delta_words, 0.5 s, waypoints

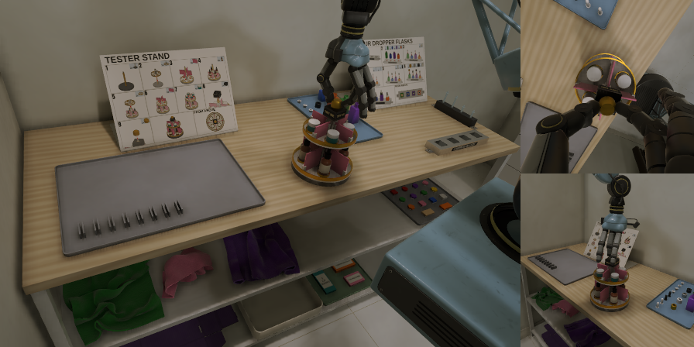R 273 428 970, 3 100 -3, 79 -4 -61, 24, tips 0 -24 175, 30 94 176, 0 23 178, -30 95 176. Camera 684, 6 60 80, 99 -10 0

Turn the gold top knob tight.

R right 1 near 1 cw 57 close 14t500529486i500500499m500454475r500500500
